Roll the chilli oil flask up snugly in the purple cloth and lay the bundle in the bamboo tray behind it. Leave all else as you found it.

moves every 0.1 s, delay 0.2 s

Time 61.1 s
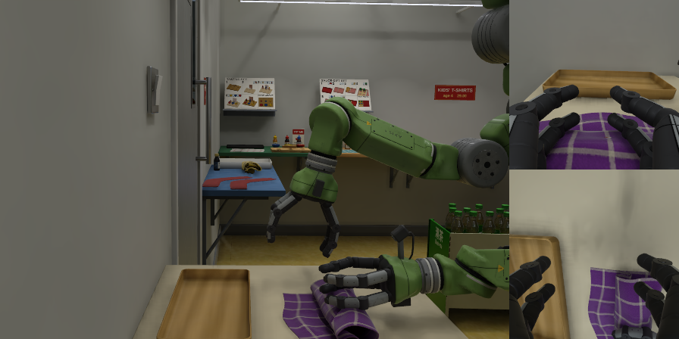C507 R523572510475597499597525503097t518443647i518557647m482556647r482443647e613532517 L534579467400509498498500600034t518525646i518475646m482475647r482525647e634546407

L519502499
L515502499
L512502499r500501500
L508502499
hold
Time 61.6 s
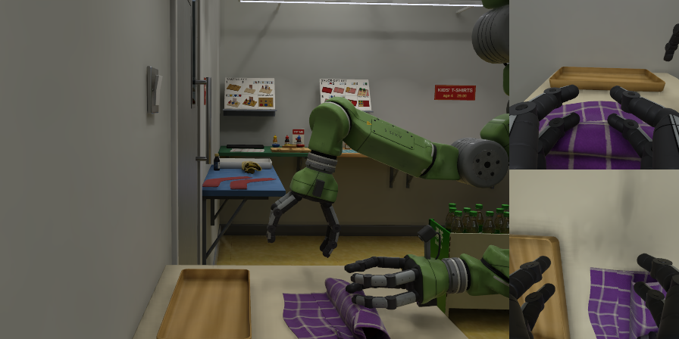C507 R523572510475597499597525503097t518443647i518557647m482556647r482443647e613532517 L544579467400508497497500600034t518525646i518475646m482475646r482525646e633545402

hold
Lm500499501
Lr500501501
hold
hold
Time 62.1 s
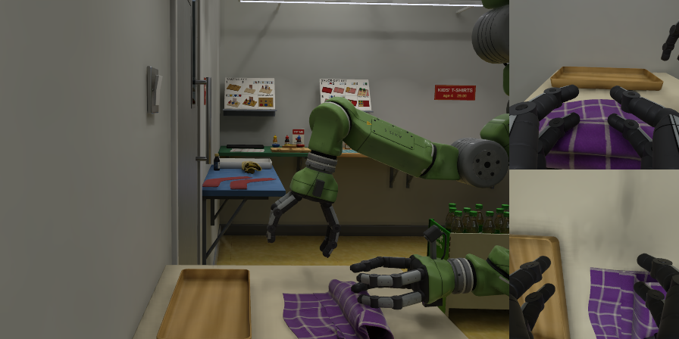C507 R523572510475597499597525503097t518443647i518557647m482556647r482443647e613532517 L546579467400508498498500600034t518525646i518475646m482475647r482525646e633545401

Lm500499500
hold
hold
R499500495500494498500
R497501490501487495500 Lr500501500
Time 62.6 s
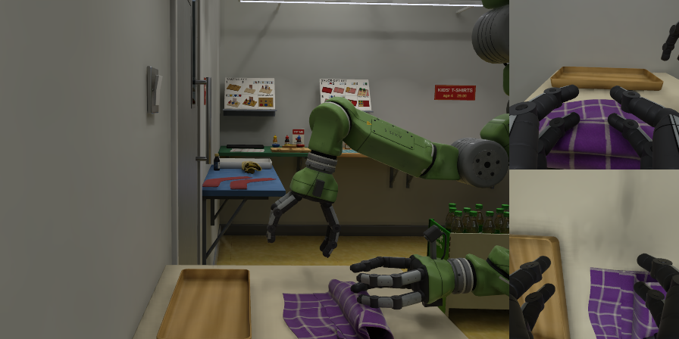C507 R523572510475597499597525503097t518443647i518557647m482556647r482443647e613532517 L546579467400508498498500600034t518525646i518475646m482475647r482525647e633545401

R496501486502483494500
R496501485501482494500
R497502486501482494500 Lm500499499
R497502486501482494500 L501502499
R497501486501482494500
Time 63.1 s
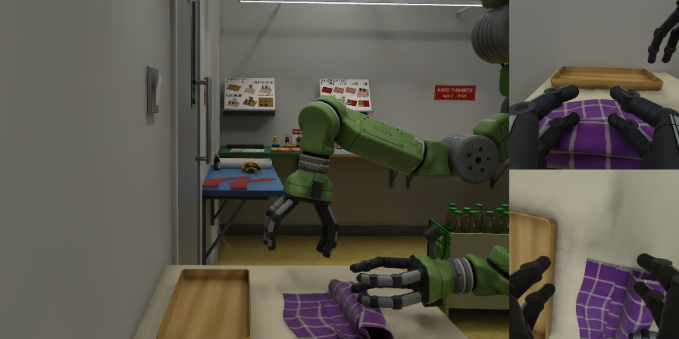C507 R521573505483598496595517525097t518443647i518557647m482557647r482443647e606529516 L546579467400508498498500600034t518525646i518475646m482475647r482525647e633545401

R496501486501483494500 Lm500499500
R496502486502483494500
R497502485502482494500
R497501485501482494500
R497501485501482494500 Lm500499501
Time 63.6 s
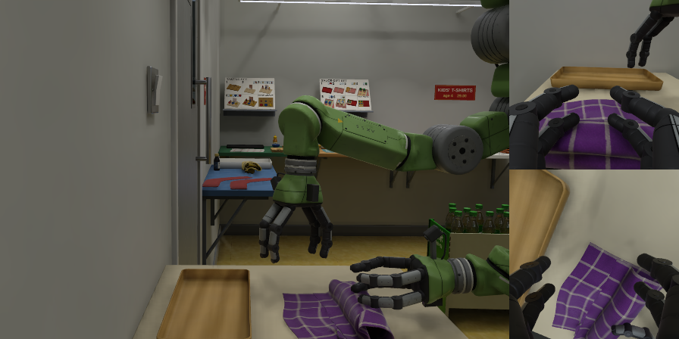C507 R520574497496600495584506555097t518443647i518557647m482557647r482443647e597525513 L546579467400508498498500600034t518525646i518475646m482475646r482525647e633545401

R498502485501482494500
R499502484500483495500
R501503484499483495500
R503504483499483494500
R505505481498482494500 Lr500501500
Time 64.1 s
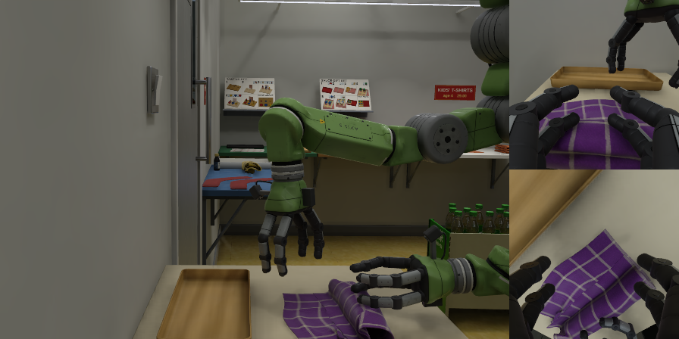C507 R518575489509600498561496579097t518443647i518557647m482557647r482443647e587519508 L546579467400508498498500600034t518525646i518475646m482475647r482525647e633545401

R507505480497482494500
R509506479497483493500
R510507479496484493500
R511507479496483494500
R511507479496483494500
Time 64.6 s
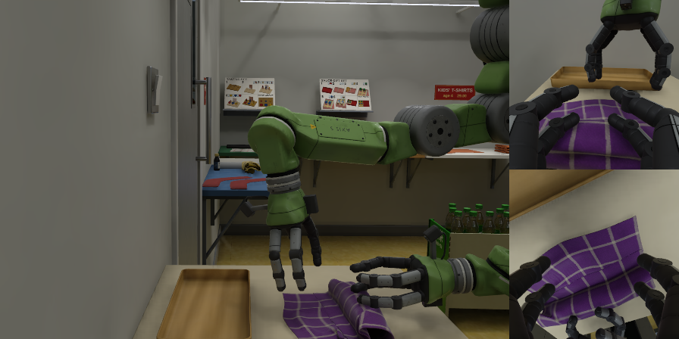C507 R521578479521598499532494595097t518443647i518557647m482557647r482443647e581515503 L546579467400508497497500600034t518525646i518475646m482475647r482525647e633545401

R512509479496483494500
R513512481496485494500
R514517487497490496500e500509493
R515520494498495498500e506516498 Le501503498
R514517499
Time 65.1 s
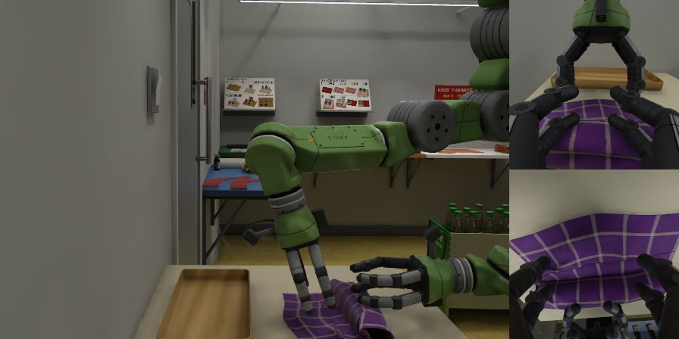C507 R527583468532595501501498600097t518443647i518557647m482557647r482443647e577513497 L546579467400508497497500600034t518525646i518475646m482475647r482525647e633545401

R512511501
R508505501500500500500
Lm500500499
hold
hold
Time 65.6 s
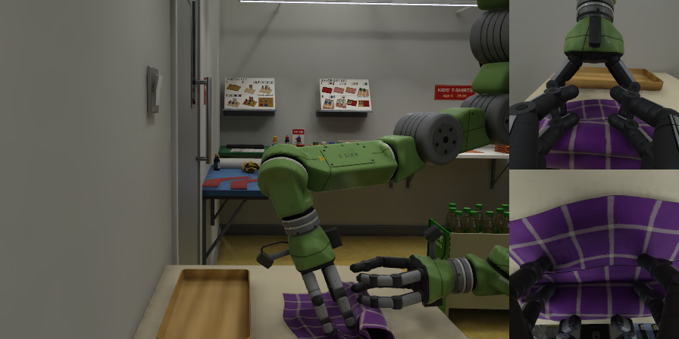C507 R533591466534594501497500600097t518443647i518557647m482557647r482443647e581519497 L546579467400508497497500600034t518525646i518475646m482475647r482525647e633546401

hold
hold
L498502499r500499500
L495502499m500500501
L492502499
L489502499
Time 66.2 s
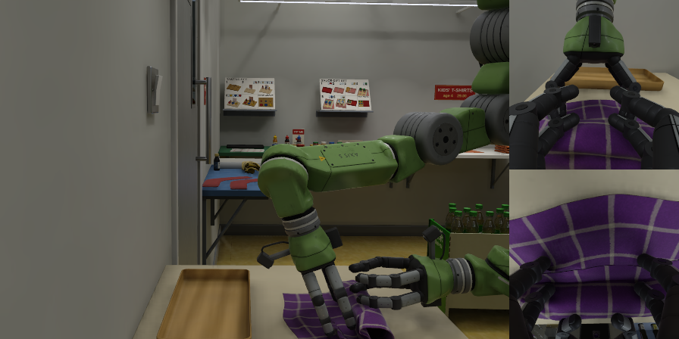C507 R533591466534594501497500600097t518443647i518557647m482557647r482443647e581519497 L545579467400508497497500600034t518525646i518475646m482475646r482525647e633546401

L488502499
Rm500501500 L489502499
L494502499
hold
Rr500500499
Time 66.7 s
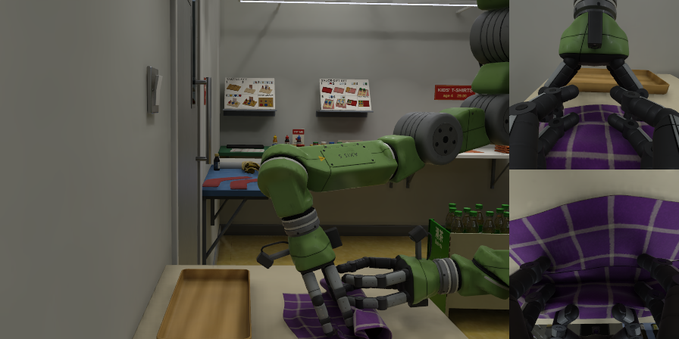C507 R533591466534594501497500600097t518443647i518557647m482557647r482443647e581519497 L540579466400508497497500600034t518525646i518475646m482475647r482525647e634546404

hold
Lm500501500
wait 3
Rr500500501 L506501500
L511501500
L517501500
Rm500499500 L520501500r500501500
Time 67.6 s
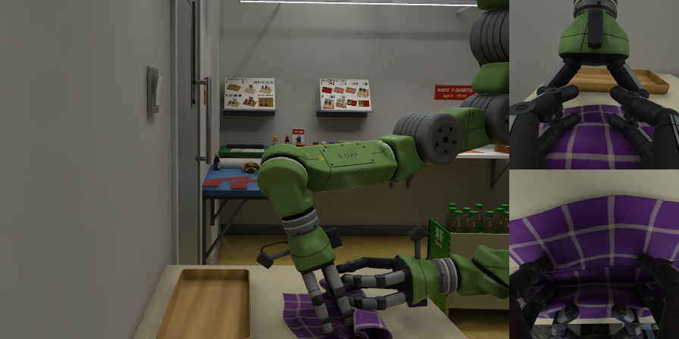C507 R533591466534594501497500600097t518443647i518557647m482557647r482443646e581519497 L540579466400509497497500600034t518525646i518475646m482475647r482525647e634546403

L521501501
L520501501m500500499
L516501500
L511500500
L506495500
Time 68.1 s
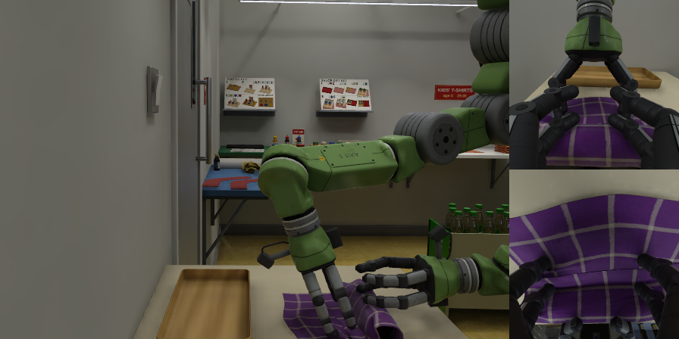C507 R533591466534594501497500600097t518443647i518557647m482557647r482443647e581519497 L549579467400508497497500600034t518525646i518475646m482475647r482525646e632545400

L501490500
L494492500
L487498500m500500501r500499500
L481502500
L479503499
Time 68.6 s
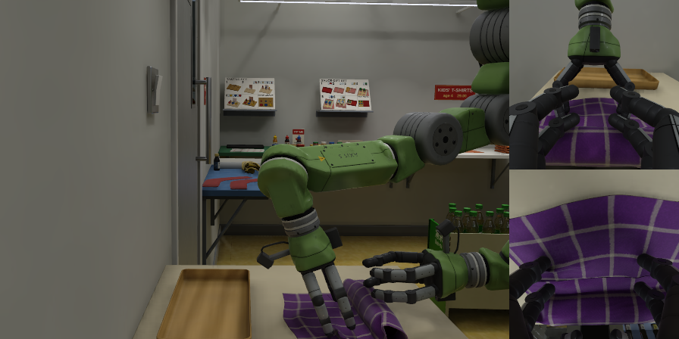C507 R533591466534594501497500600097t518443647i518557647m482557647r482443647e581519497 L551576467400509497497500600034t518525646i518475646m482475646r482526646e632545398

L481503499
L486502500
L493501500
L498500500
hold
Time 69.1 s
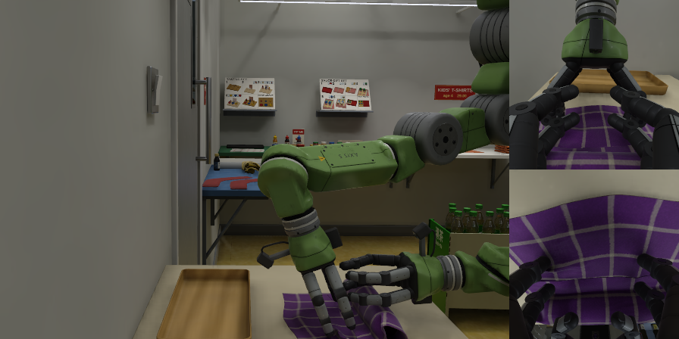C507 R533591466534594501497500600097t518443647i518557647m482557647r482443647e581519497 L541578466400508497497500600034t518525646i518475646m482475647r482525646e634546403

hold
L508502501500499500500
L513504502
L514504502
L514502501
